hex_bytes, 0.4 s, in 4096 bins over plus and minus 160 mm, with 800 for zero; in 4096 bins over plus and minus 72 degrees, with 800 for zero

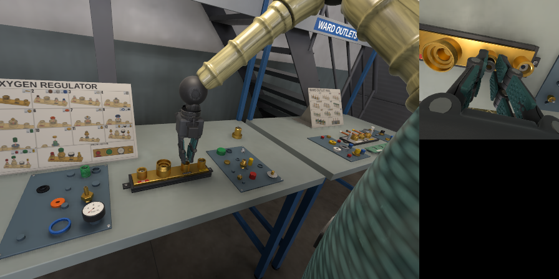R -33 364 579, -1 100 0, 94 1 35, 15. Camera 1334, 6 45 89, 99 -14 0

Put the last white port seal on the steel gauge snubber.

7FB80D8868008007FFEC4
